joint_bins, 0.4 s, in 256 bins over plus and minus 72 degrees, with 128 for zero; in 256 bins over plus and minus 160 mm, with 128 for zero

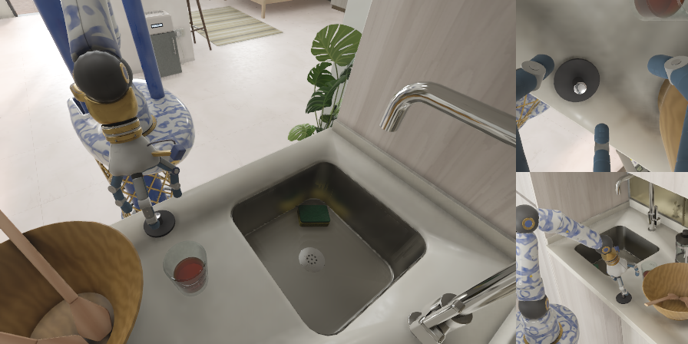R joints -44 8 -59 130 15 26 51, 453 -92 279, 34 -8 -94, 18 -97 15, 99, tips 0 -58 147, 49 28 147, -50 29 147. Torso joints 533. Camera 820 -145 710, -51 47 -72, 66 75 3

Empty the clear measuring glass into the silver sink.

148 156 136 85 146 175 137 179 128 128 128 128 128 128 128 128 128 128
